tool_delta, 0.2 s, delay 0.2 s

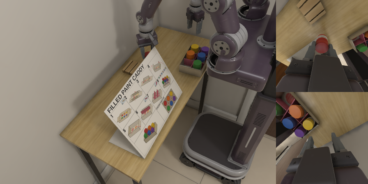R 240 822 1166, 0 100 -1, -53 1 85, 63. L -29 791 936, -1 100 0, 97 1 23, 42. Base. Camera 969, -8 75 65, 99 10 0

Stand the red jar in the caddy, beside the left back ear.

R500500500500500500500 L502596510499500497490 B500500500
